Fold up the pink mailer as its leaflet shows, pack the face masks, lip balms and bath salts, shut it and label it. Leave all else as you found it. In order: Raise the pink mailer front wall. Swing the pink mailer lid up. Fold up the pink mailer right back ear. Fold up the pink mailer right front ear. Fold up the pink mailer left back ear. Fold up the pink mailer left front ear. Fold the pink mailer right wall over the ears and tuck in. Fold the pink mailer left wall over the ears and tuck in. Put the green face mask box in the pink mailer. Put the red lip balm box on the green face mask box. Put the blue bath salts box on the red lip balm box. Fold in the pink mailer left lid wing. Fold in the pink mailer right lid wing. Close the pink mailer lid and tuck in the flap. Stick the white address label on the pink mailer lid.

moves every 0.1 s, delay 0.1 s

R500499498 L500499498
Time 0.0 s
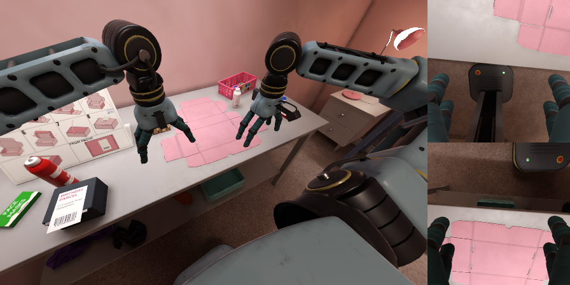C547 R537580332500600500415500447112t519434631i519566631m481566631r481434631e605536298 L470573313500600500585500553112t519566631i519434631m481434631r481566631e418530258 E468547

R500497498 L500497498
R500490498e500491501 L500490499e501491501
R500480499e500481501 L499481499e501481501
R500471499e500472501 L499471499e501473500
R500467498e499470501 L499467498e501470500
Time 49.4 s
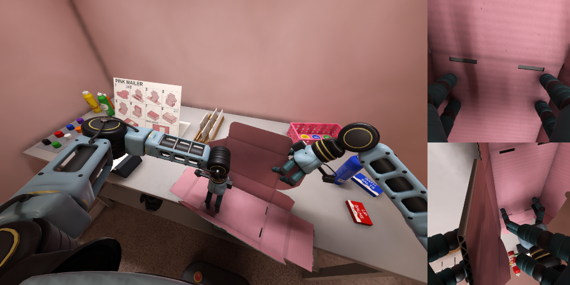C545 R553603316443582511447474419037t518473611i519526610m481526611r481474611e613585244 L506640313501600500538500593097t519556632i519443631m481443631r481555631e431565316 E517545

Lt500502500i500498500m500499500r500503500
R501502509500501501500 Lt500502500m500498500r500503500
R505505525499503504500 Lm500497500r500503500
R509509540498506506500
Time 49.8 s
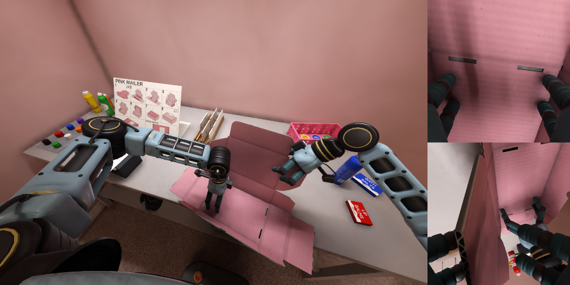C545 R554603317443581511447474420037t518473611i519526610m481526611r481474611e613585244 L506640313501600500538500593101t518559631i519441631m481441631r481558631e431565316 E517545

R512513548497508507500 Lm500499500
R513517550496511507500
R513521549496513507500
R513525547496516507500
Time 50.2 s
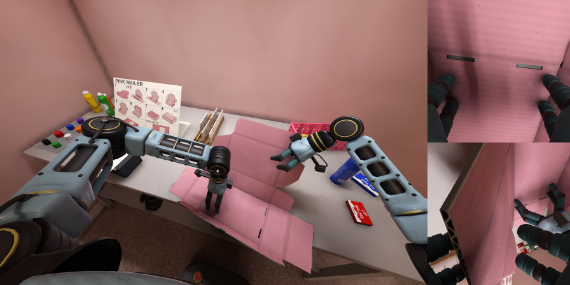C545 R557607331438577513443466425037t518473611i519526610m481526611r481474611e608586251 L506640313501600500538500593102t518559631i519441631m481440631r481559631e431565316 E517545

R513529545496518506500
R511526535496516505500 L499494498500500501500
R507517522 L499486498
L494478499
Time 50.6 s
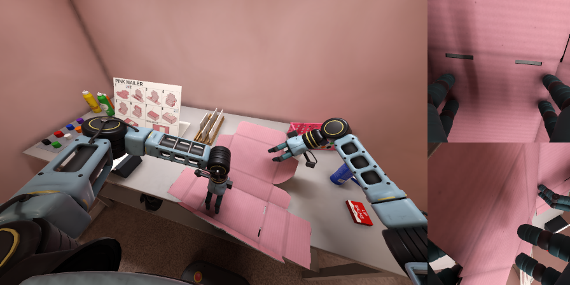C545 R561615344435573519434458437037t518473611i519526610m481526611r481474611e602587258 L506640313500600500538500593102t518559631i519441631m481440631r481560631e431565316 E517545

L485472503500499500500
L471475508
L456484515500498500500
L445493519500497500500
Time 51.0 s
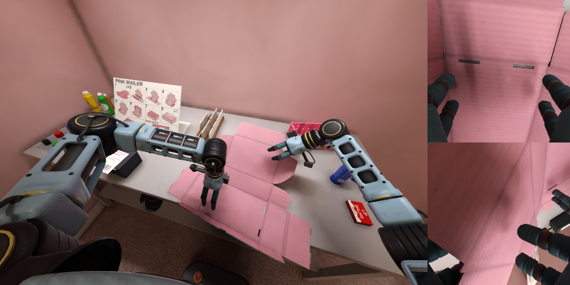C545 R561616346435573521433457439037t518473611i519526610m481526611r481474611e601587259 L501632314500600500537500593102t518559631i519441631m481440631r481560631e427562315 E517545

L438499522500497501500
L437502522500497501500
L438504521500497501500
R500500499 L449513517
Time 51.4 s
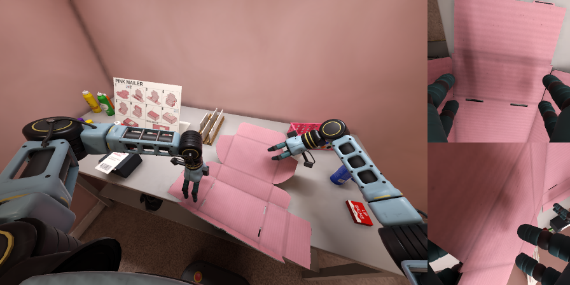C545 R562616346435573521433458440037t518473611i519526610m481526611r481474611e601587259 L483632321500600500534500594102t518559631i519441631m481440631r481560631e411560308 E517545

L466524511
L482531505e494506495
L493532502
L498524500
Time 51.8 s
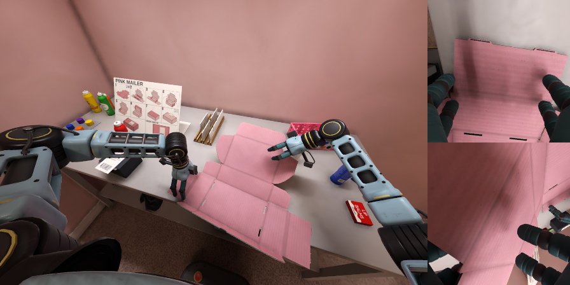C545 R562616346435573521432458440037t518473611i519526610m481526611r481474611e601587259 L472639325500600500533500594102t518559631i519441631m481440631r481560631e402561302 E517545

hold
Lm500501500
L499510499
Lr500499500
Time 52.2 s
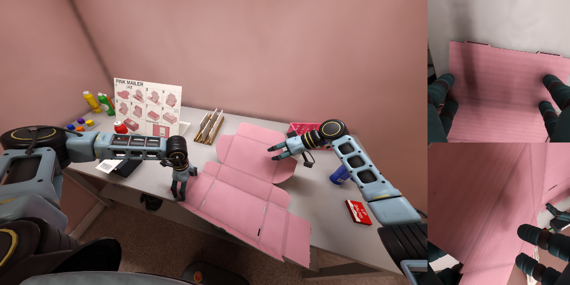C544 R562617347435573521433458440037t518473611i519526610m481526611r481473611e601587260 L472641326500600500533500594103t518559631i519440631m481440631r481560631e403562304 E517545

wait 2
Lt501500500m500502501
hold
R499499501
hold
R498499501 Lm500503502
Lt501501500i500501501
R499499501
Lr500499501
hold
Lt500501500m500504501
R499500500
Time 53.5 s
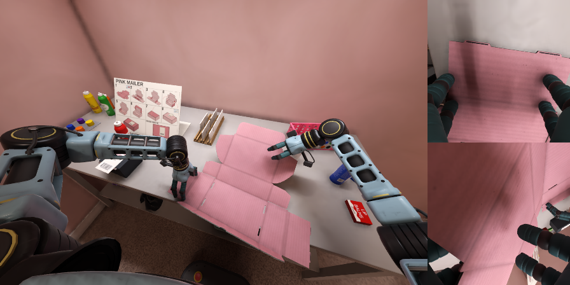C544 R561616347435573521433458440037t518473611i519526610m481526611r481473611e601587260 L472641326500600500533500594103t519559631i519440631m481440631r481560631e403562304 E517545

R498498496501498499500 Li500502500
R493488482503491497500
R488477467506484494500 Lm500504502
R484469454507478492500
